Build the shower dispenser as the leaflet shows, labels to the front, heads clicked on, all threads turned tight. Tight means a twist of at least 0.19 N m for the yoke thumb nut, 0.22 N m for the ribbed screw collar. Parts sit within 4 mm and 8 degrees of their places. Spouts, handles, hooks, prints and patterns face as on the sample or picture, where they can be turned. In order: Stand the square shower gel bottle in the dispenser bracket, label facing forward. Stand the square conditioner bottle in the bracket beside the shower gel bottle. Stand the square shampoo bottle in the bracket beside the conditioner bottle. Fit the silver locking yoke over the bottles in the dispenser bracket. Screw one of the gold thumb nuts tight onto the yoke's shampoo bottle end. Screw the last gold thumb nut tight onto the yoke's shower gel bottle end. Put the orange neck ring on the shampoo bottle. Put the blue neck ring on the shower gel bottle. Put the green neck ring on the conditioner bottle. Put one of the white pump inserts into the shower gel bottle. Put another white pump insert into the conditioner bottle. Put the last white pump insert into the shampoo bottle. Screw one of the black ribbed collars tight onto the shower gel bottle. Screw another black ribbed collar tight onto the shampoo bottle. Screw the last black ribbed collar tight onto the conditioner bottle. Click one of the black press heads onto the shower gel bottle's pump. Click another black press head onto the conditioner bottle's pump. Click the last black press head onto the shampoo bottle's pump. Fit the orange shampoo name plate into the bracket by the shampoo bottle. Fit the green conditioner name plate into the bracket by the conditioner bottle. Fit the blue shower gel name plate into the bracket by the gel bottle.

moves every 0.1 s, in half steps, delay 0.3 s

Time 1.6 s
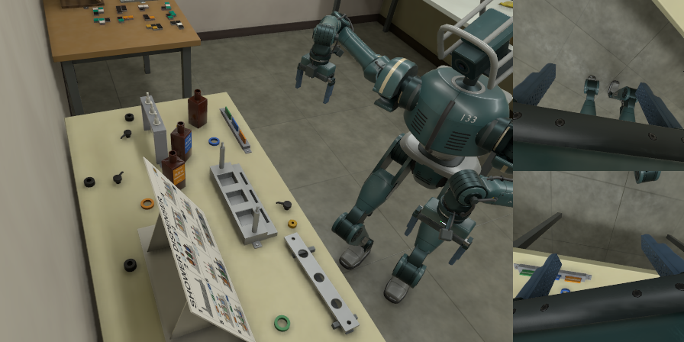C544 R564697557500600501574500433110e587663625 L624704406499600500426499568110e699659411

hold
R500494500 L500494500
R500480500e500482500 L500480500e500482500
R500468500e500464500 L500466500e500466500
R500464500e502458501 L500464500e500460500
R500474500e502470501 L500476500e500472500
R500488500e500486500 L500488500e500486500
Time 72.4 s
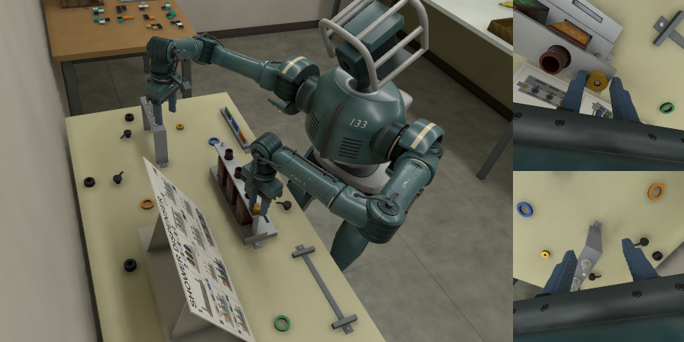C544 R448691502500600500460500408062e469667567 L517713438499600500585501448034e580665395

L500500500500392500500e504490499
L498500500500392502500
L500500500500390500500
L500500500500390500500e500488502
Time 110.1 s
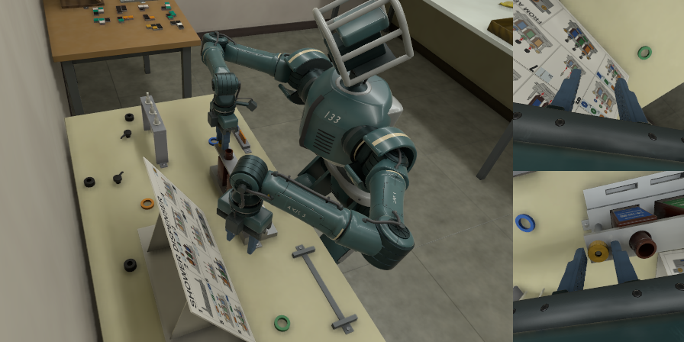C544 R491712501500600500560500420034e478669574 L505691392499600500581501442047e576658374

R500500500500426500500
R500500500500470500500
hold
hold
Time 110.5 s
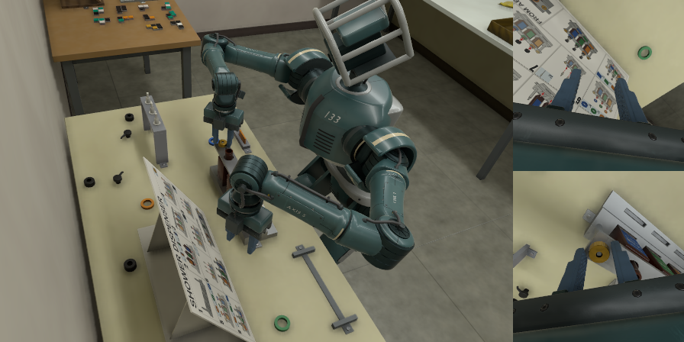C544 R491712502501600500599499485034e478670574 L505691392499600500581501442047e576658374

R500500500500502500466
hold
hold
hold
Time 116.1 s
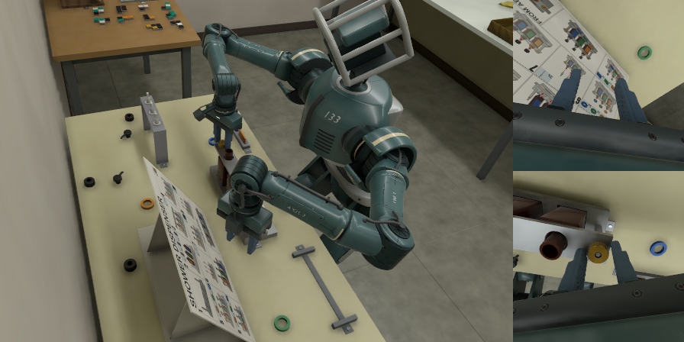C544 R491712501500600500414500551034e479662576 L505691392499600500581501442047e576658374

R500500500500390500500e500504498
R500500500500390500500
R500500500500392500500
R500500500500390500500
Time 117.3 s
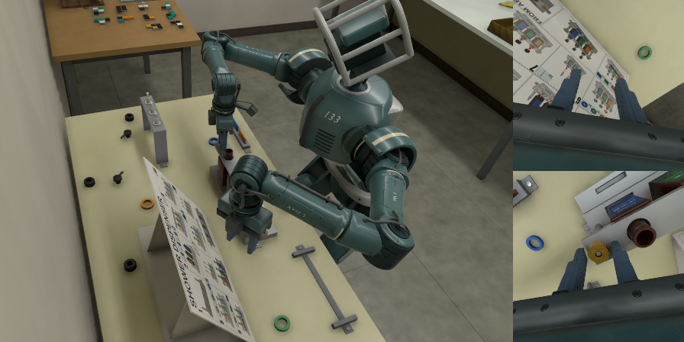C544 R491712502501600500534500406034e478668575 L505691392499600500581501442047e576658374

R500500500500392500500
R500500500500392502500
R500500500500426502500
R500500500500470500500
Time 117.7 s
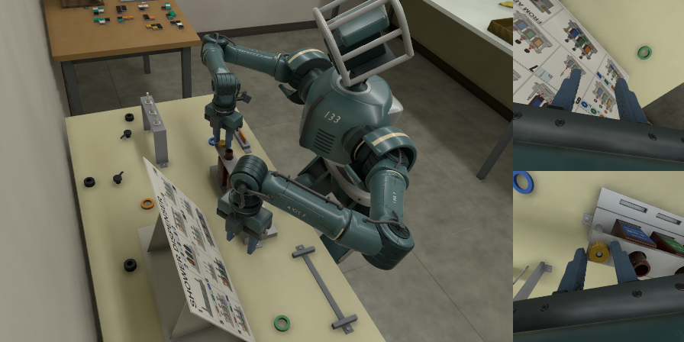C544 R491712502501600500591499459034e478670574 L505691392499600500581501442047e576658374

hold
hold
R500500500500502500466
hold
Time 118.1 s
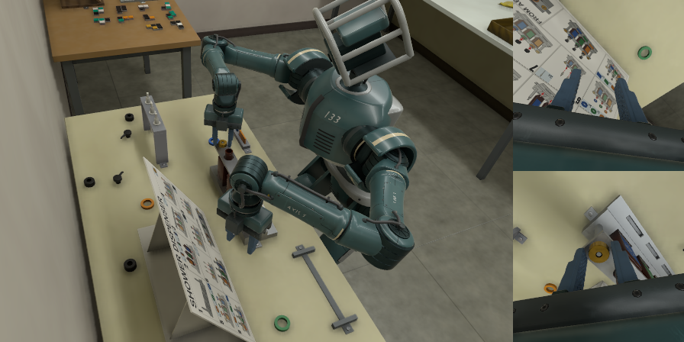C544 R491712502500600500600500492034e478671574 L505691392499600500581501442047e576658374

hold
hold
R498500500500504500500
R500500500500536500500
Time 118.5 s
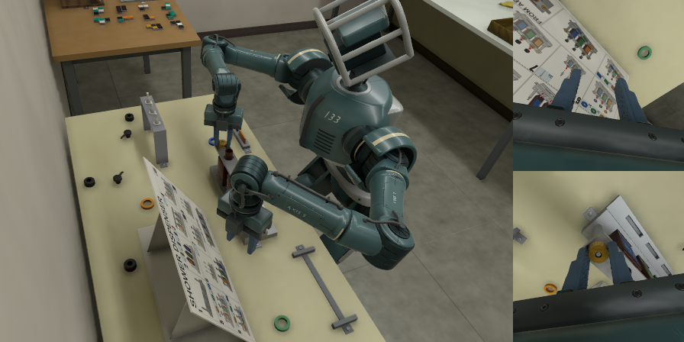C544 R491712502501600500600499491026e478671574 L505691392499600500581501442047e576658374

R500500500500580500500e501490498
R498500500500604500500
R498500500500608500500
R498500500500608500500
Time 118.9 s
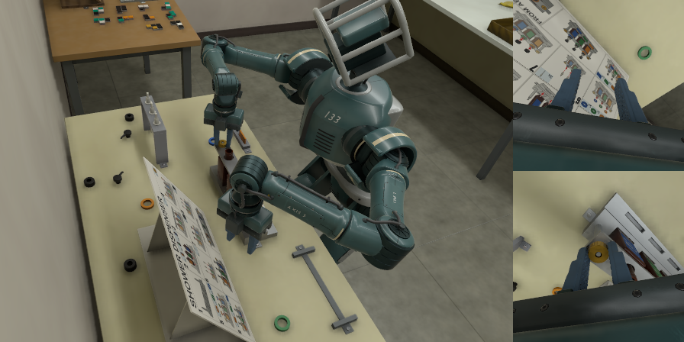C544 R491712502501600500593500463026e478670574 L505691392499600500581501442047e576658374

R498500500500608500500e501490504
R498500500500610500500
R498500500500610500500
R498500500500610500500e502488500
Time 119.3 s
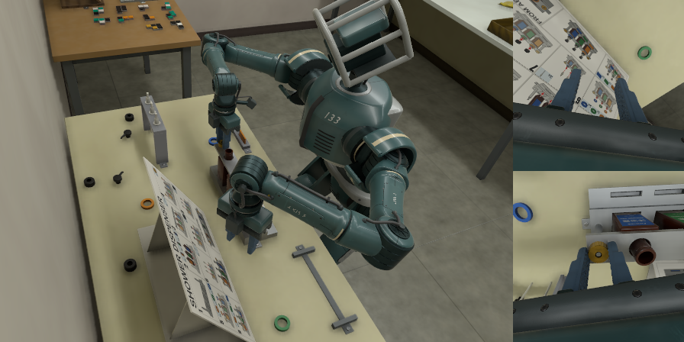C544 R491713501501600500538500407026e478668575 L505691392499600500581501442047e576658374

R498500500500610500500
R498500500500610500500
R498500500500610500500
R498500500500610500500
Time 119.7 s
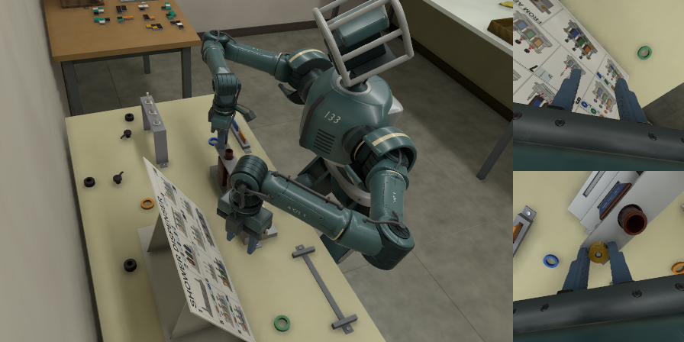C544 R491713501500600500450500414026e478666575 L505691392499600500581501442047e576658374

R498500500500610500500e502484501
R498500500500608500500
R498500500500610500500
R498500500500610500500
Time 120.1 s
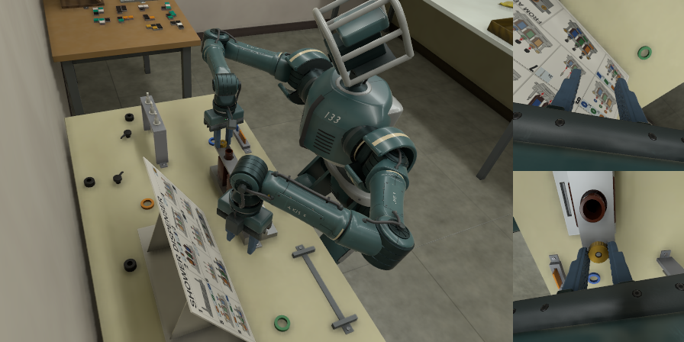C544 R491713501500600500406500467026e478665575 L505691392499600500581501442047e576658374

R498500500500610500500
R498500500498610500500
R498500500498610500500e503486505
R498500500500608500500
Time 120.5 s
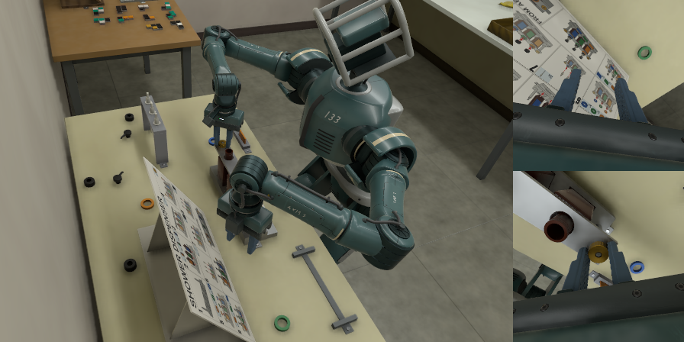C544 R491713501500600500411500546026e479663575 L505691392499600500581501442047e576658374

R500500500500608500500
R500500500498610500500
R500500500498610500500
R500500500500608500500e502486501
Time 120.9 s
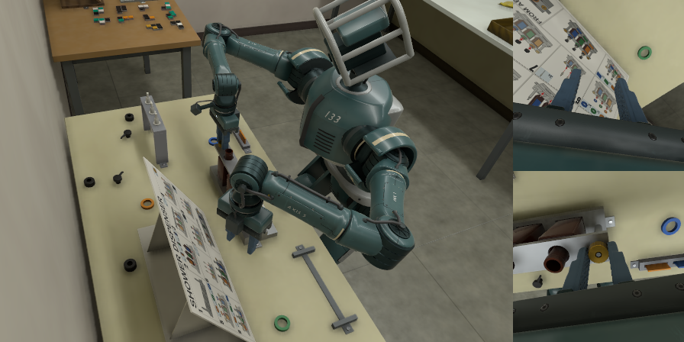C544 R491713501500600500472500596026e479661575 L505691392499600500581501442047e576658374

R500500500498608500500
R500500500498608500500
R500500500498606500500
R500500500498572500500
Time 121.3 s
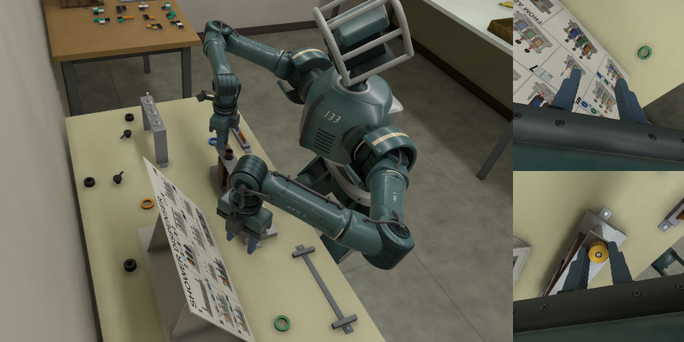C544 R491713502500600501551499586026e480658576 L505691392499600500581501442047e576658374

R498500500500530500500
hold
hold
R500500500500500500510
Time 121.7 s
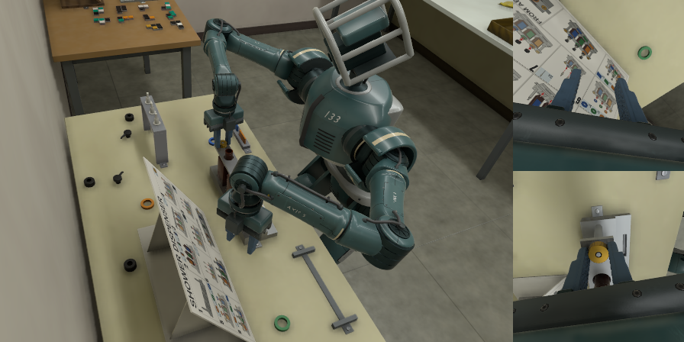C544 R491713502501600501587499549026e480657576 L505691392499600500581501442047e576658374

R500500500500500500508
hold
hold
R500500500500482500500
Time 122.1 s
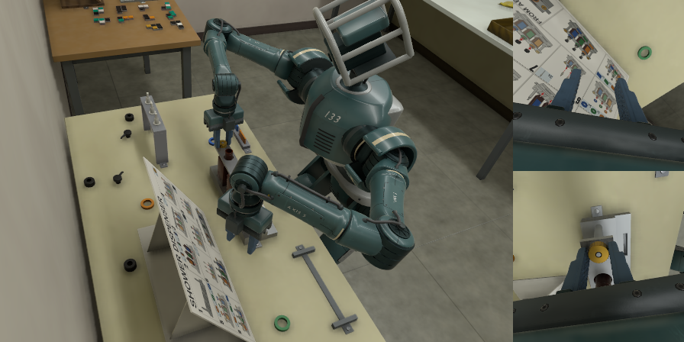C544 R491713502501600501588499548034e480657576 L505691392499600500581501442047e576658374

R500500500500440500500e500500500
R500500500500406500500
R500500500500394500500
R500502500500392500500
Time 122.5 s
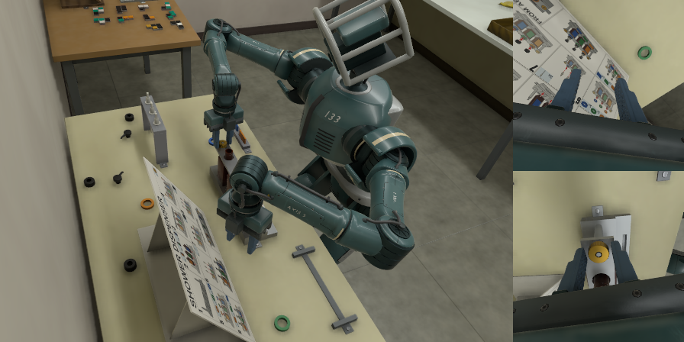C544 R491713502501600501577499564034e480657576 L505691392499600500581501442047e576658374

R500500500500390500500
R500500500500392500500e499506504
R500500500500390500500
R500500500500390500500
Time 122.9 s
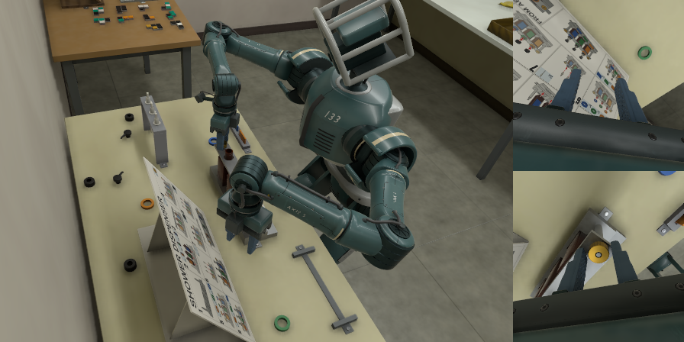C544 R491713502501600500497500600034e479660576 L505691392499600500581501442047e576658374

R500500500500390500500
R500500500500390500500e499508502
R500500500500390500500
R500500500500392500500
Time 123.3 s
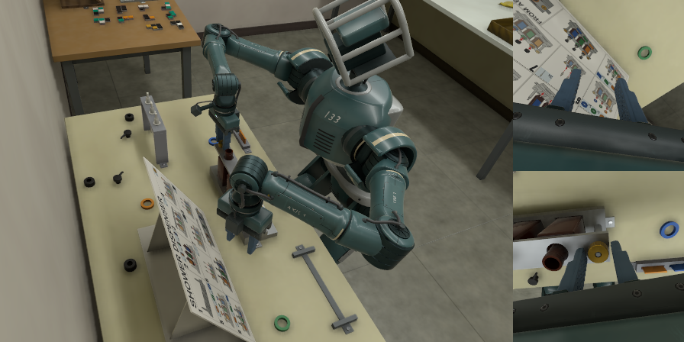C544 R491713502501600500425500566034e479662575 L505691392499600500581501442047e576658374

R500500500500390500500
R500502500500390500500e500504498
R500500500500392500500
R500500500500392500500
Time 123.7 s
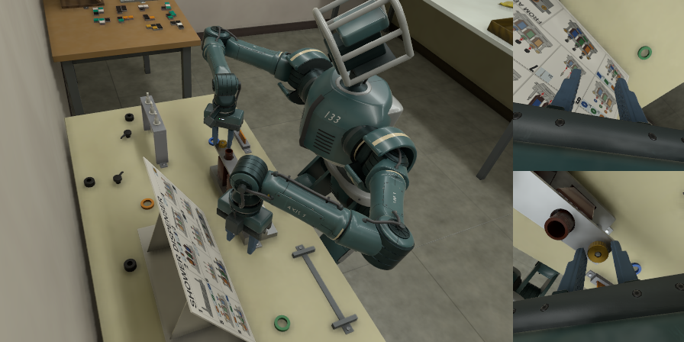C544 R491713502500600500400500501034e478664575 L505691392499600500581501442047e576658374

R500500500500390500500
R500500500500390500500
R500500500500392500500
R500500500502390500500e498504500
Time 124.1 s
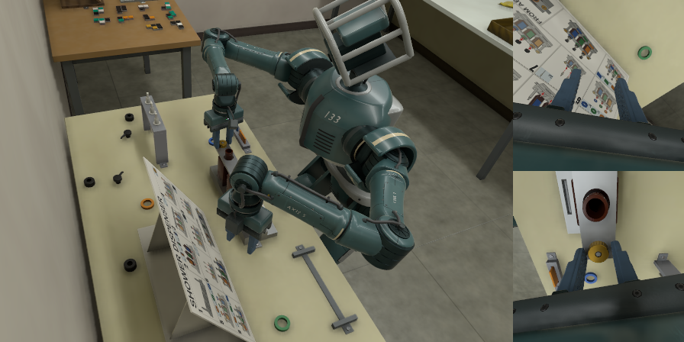C544 R491713502500600500430500428034e478666575 L505691392499600500581501442047e576658374

R500500500500392500500
R500500500500390500500
R500500500500392500500
R500500500500390500500e500506498
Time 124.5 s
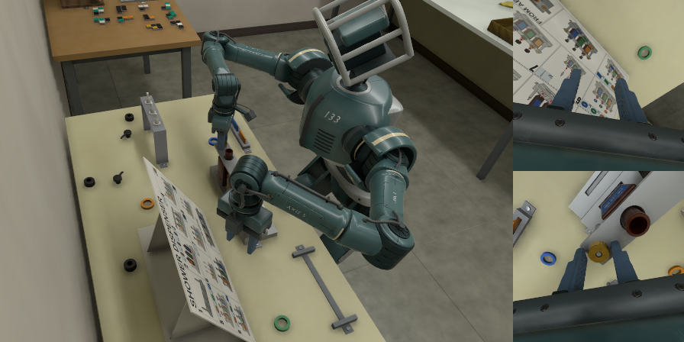C544 R491713502500600500504500400034e478668575 L505691392499600500581501442047e576658374

R500500500500390500500
R500500500502392500500
R500500500502390500500
R500500500500406500500e500502500
